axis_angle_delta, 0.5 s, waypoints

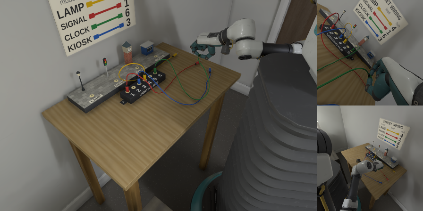R 314 -354 110, 21 -26 -94, 89 -34 29, 1, tips 18 35 106, 18 58 108, 7 45 63, -10 43 56, -22 42 51. Base. Camera 362 514 633, 11 -72 -69, -99 -14 -1

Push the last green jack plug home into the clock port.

position: 11.3 0.5 3.8; rotation: 0.68 -0.46 -0.57 35.1; gripper: 0.0; thumb: 0.1 0.7 -0.4; index: 0.1 -0.7 -0.4; middle: 0.0 -0.1 0.0; ring: 0.0 0.0 0.0; little: 0.1 -0.1 0.1
base: 0.0 0.0 0.0
